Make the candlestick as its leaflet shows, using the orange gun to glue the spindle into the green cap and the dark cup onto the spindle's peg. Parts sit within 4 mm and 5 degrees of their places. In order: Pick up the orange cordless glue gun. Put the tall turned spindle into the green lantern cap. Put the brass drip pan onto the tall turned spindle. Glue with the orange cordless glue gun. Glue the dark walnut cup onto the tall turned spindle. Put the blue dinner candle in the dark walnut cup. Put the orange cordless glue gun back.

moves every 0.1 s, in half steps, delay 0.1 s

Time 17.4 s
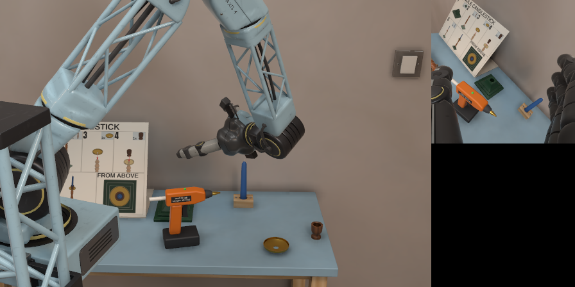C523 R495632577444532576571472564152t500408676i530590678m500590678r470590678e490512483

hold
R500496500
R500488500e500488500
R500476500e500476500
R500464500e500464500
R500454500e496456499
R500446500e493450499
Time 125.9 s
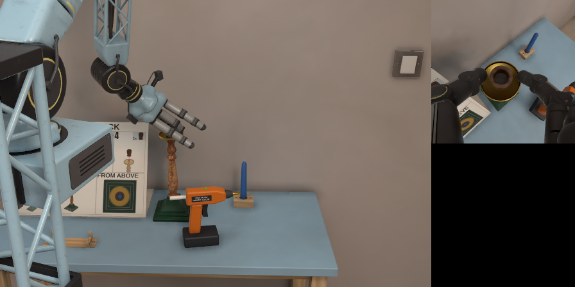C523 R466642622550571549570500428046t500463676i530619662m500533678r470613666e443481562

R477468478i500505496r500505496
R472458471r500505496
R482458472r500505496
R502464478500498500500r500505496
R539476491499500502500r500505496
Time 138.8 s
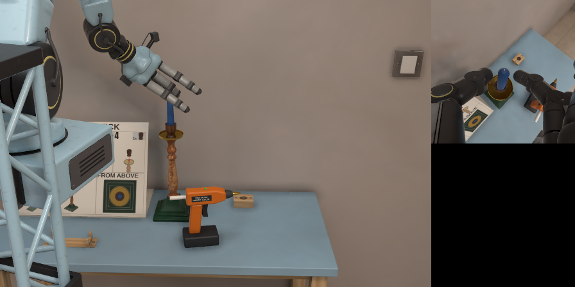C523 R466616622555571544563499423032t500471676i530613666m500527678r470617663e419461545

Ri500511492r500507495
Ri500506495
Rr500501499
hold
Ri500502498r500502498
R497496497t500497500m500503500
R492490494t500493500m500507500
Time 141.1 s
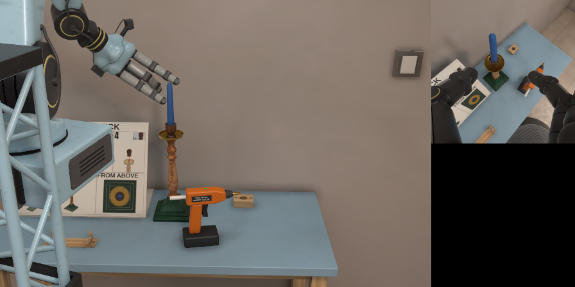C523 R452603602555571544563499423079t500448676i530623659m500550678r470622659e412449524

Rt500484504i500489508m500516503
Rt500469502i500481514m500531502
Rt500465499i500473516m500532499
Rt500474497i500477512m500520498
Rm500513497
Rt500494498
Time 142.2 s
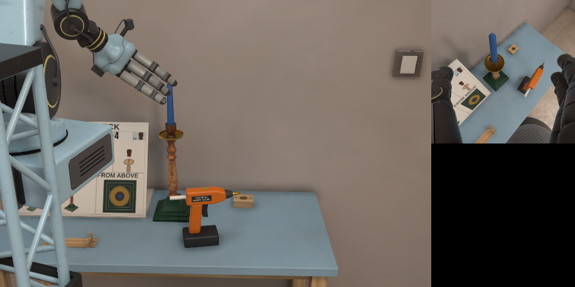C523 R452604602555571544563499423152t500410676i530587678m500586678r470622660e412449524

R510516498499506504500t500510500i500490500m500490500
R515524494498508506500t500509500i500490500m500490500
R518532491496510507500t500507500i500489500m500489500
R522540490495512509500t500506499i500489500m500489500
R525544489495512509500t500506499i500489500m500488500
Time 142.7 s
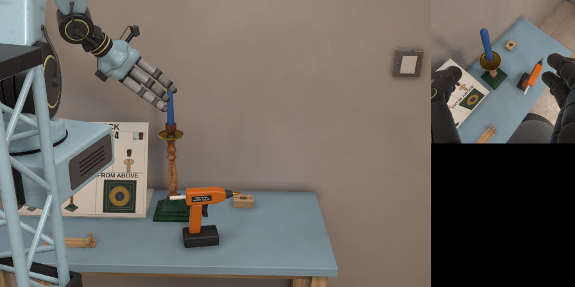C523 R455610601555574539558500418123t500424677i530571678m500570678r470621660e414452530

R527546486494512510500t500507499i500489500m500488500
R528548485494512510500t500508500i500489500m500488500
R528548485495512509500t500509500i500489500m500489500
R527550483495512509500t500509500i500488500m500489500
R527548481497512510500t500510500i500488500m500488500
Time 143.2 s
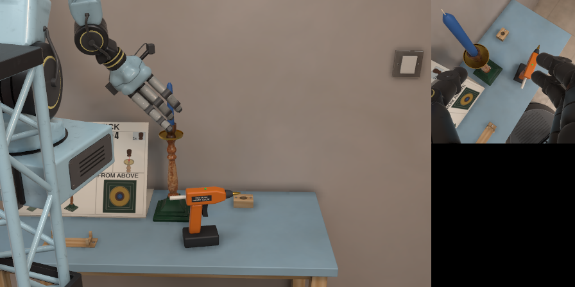C523 R462622597552580529548500412096t500434676i530555678m500553678r470621660e419458541

R526546478497512510500t500510500i500490500m500495500
R526546475495512509500t500510500i500495500m500495500
R525546477495512509500t500510500i500497500
R523546475497512510500t500510500i500498500
R526546475497512510500t500500499i500499500m500499500
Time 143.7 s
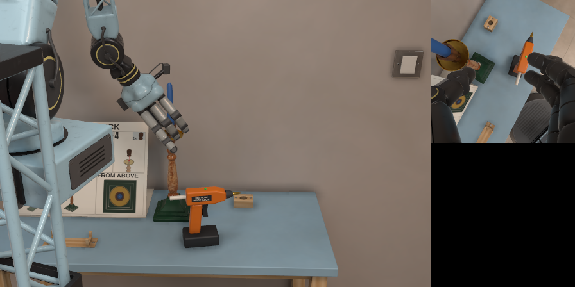C523 R468634591548585521538501408073t500447676i530544678m500544678r470621660e427464549

R527546473497512510500t500502500i500496500m500496500r500502498
R526546475498512509500t500501500i500499500m500499500r500503497
R523544475498510509500t500505500
R525546474497510510500t500505500
R526546478497512510500t500505500
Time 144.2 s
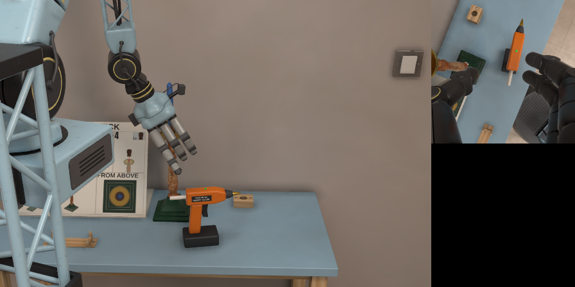C523 R475646584543589514529502404067t500451676i530542678m500542678r470621661e438472555

R527548481497512510500t500502500i500498500m500498500
R523548485498510509500t500502500i500501500m500501500r500505496
R523546488498510509500
R519540493496510507500m500501500
R517534499496508507500r500501499
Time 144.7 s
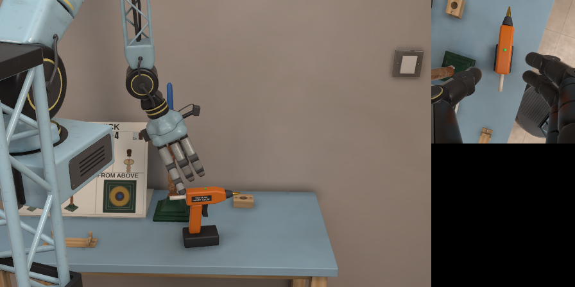C523 R481659580536593508519501402065t500454676i530542678m500542678r470624658e448481560

R512528502499506504500
R510524501
R506516500
R503510500
hold
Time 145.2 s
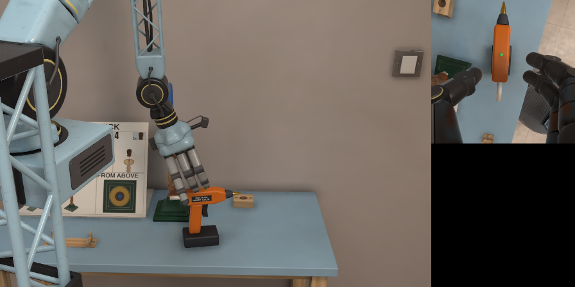C523 R483665580534594506515500401064t500455676i530543678m500542678r470625657e453485563

hold
hold
hold
R502508501t500501500i500498500m500498500
R503518503t500505500i500495500m500495500
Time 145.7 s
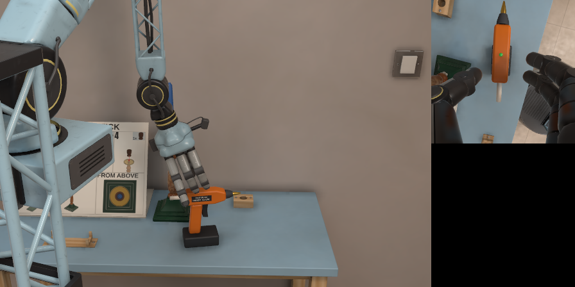C523 R484666580534594506515500401064t500455676i530543678m500542678r470625657e453486563

R506534505
R509544508t500501500i500499500m500499500
R510548506499500502500t500504499i500497499m500497499r500498502
R513544503t500502500i500499500m500499500r500500499
R512532502i500498500m500498500r500499500
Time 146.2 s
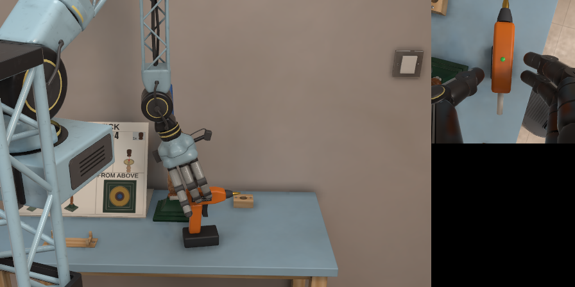C523 R486676581534594505515500401055t500459676i530538678m500537678r470624657e460496568

R508522499t500505500i500496500m500496500r500498502
R504510501t500501500i500499500m500501500r500505496
Ri500501500m500501500r500505496
hold
Rt500499500
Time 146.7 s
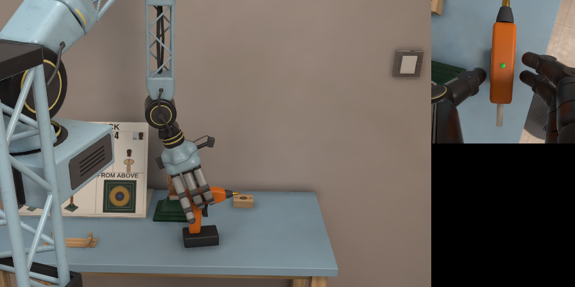C523 R487679581534594505515500401053t500461676i530537678m500537678r470624658e462499568

Rt500502500i500498500m500498500
Rt500505500i500495500m500495500
hold
Rt500505500i500495500m500495500
Rt500505500i500495500m500495500
Rt500505500i500495500m500495500
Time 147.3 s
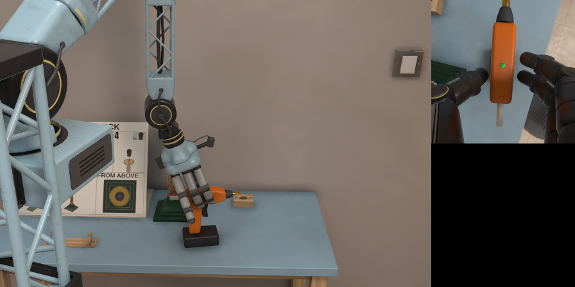C523 R487679581534594505515500401043t500466676i530532678m500532678r470625657e462499568

Rt500505500i500495500m500495500
Rt500505500i500495500m500495500
Rt500505500i500495500m500495500
Rt500499500i500495500m500495500
Rt500499500i500495500m500495500
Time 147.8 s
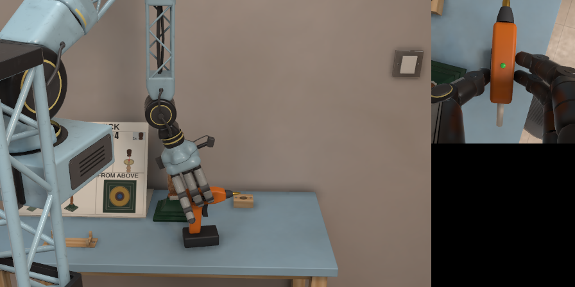C523 R487679581534594505515500401030t500471676i530525678m500525678r470625657e462499568

Rt500502500i500499500m500499500
Rt500509498i500497499m500497499r500498502
Rt500515496i500493497m500493497r500494505
Rt500517494i500489496m500489496r500493506
Rr500492506
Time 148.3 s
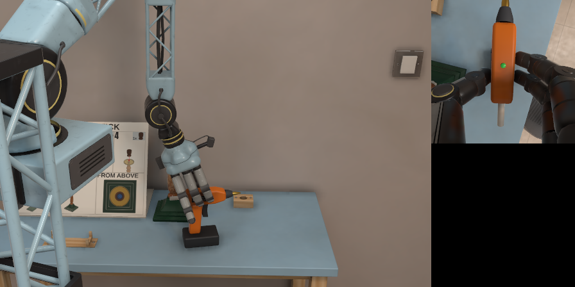C523 R487679581534594505515500401027t500473676i530523678m500524678r470620661e462499568

Rt500515495i500488496m500487496r500492506
Rr500492506
Rr500492505
R500498500r500492505
R500488500r500492505
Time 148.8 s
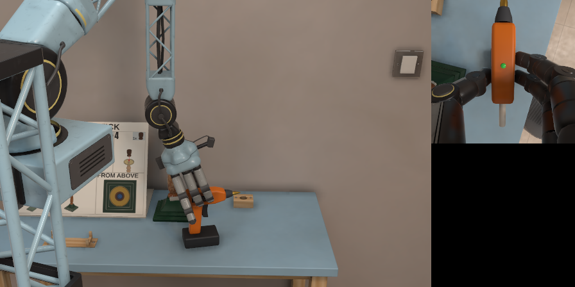C523 R487679581534594505515500401026t500474675i530523678m500524678r470608669e462499568

R497478500r500492505
R489472501r500492505
R477476499
R455484501501502498500
R439494501
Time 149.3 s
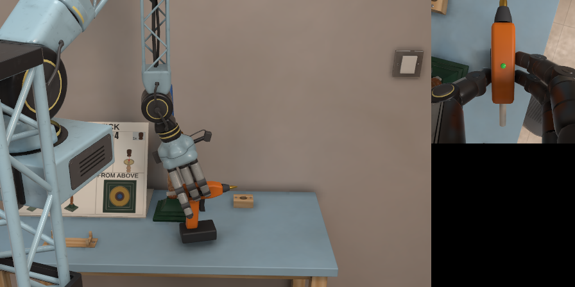C523 R482674582534594505515500401026t500474675i530522678m500524678r470599675e458494567

R439500501500500500500r500500499e461502519
R453504500e466504519
R473510501e486512514
R489514501r500497501e501516508
R497510500e505512504
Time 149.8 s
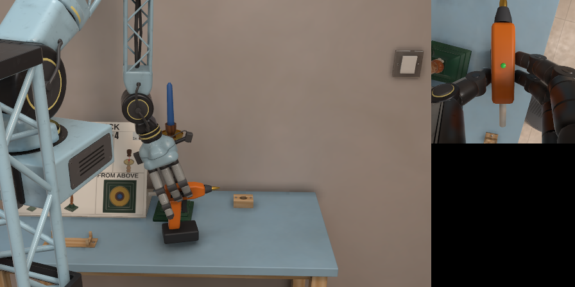C523 R472677582534594505515500401026t500474675i530522678m500524678r470598675e452496571

Re503504500
hold
hold
hold
R500502500
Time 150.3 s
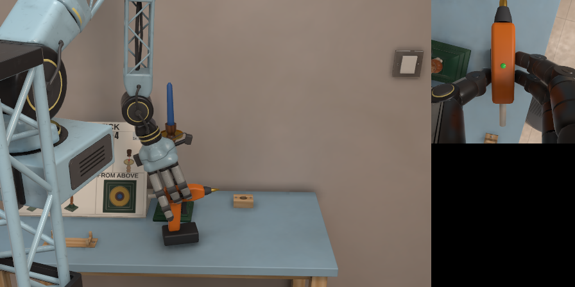C523 R472677582534594505515500401026t500474675i530522678m500524678r470595676e453497571

R500506500
R500508500
R500508500
R498508499
R500508497
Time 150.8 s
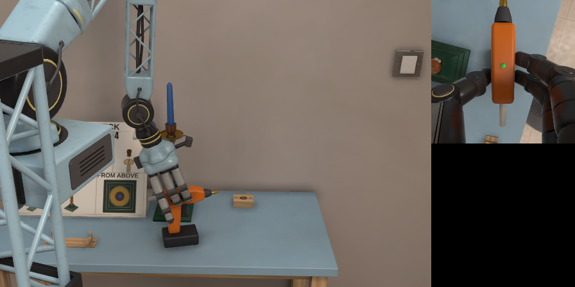C523 R472679582534594505515500401026t500474675i530522678m500524678r470595676e454499572

R500496500
R500496500
hold
hold
hold
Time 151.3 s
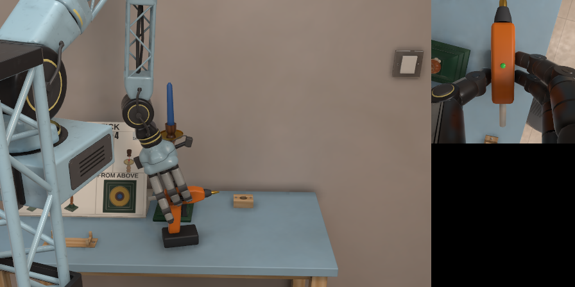C523 R472679582534594505515500401027t500473676i530523678m500524678r470595676e454499572

hold
R500500500t500508498i500494499m500492498
Rt500501500i500499500m500499500
Rt500499500i500501500m500501500
hold
Rt500499500i500501500m500501500
Rm500501500
Rt500496500i500505500m500505500
Rt500491500i500509500m500509500r500514493
Rt500487500i500512500m500511500r500520489
Rt500489500i500512500m500510500r500522486
Rt500493500i500508500r500515489
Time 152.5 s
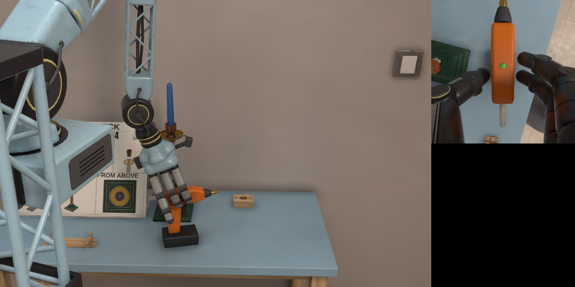C523 R472679582534594505515500401048t500463676i530533678m500534678r470610669e454499572

Rt500497500r500511491
Rr500507494
hold
Rr500502498
hold
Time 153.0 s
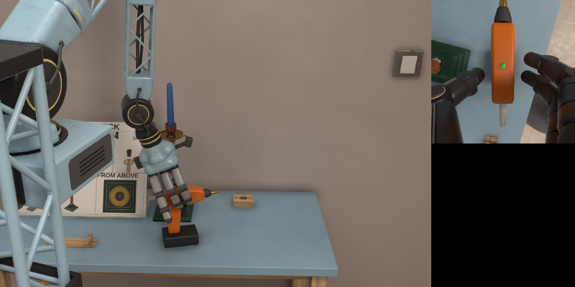C523 R472679582534594505515500401057t500459676i530539678m500539678r470624657e454499572

hold
R497490497t500497500i500503500m500503500
R491476498t500494500i500506500m500507500r500501500
R484458497t500490500i500509500m500510500
R480444496t500490500i500509500m500509500
R477434496t500493500
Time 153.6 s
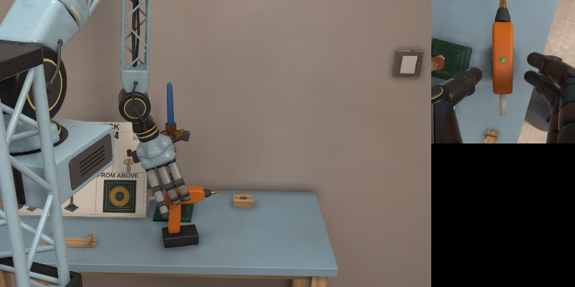C523 R470672582534594506515501401073t500451676i530547678m500548678r470625657e449491569

R475434495
R480446496
R485462496498500499500
R493480499
R497492500
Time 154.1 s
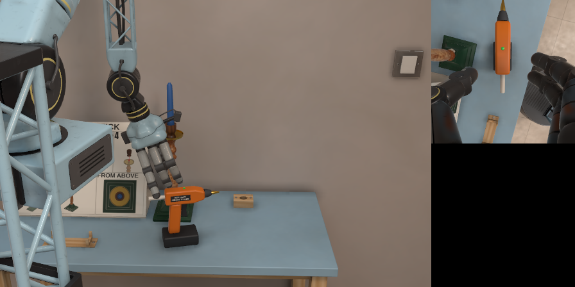C523 R465659581534594506515500401079t500448676i530550678m500550678r470625657e439480563

R500498500499500502500
R502500501
hold
hold
hold
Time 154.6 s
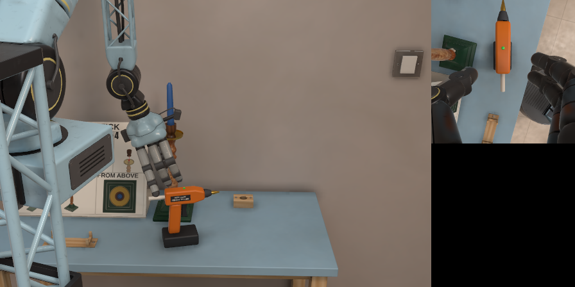C523 R465659581534594505515500401079t500448676i530550678m500550678r470625657e438479563

hold
hold
hold
hold
hold
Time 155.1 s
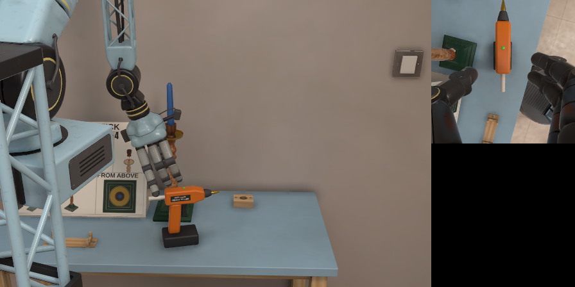C523 R465659581534594505515500401079t500448676i530550678m500550678r470625657e438480563

done
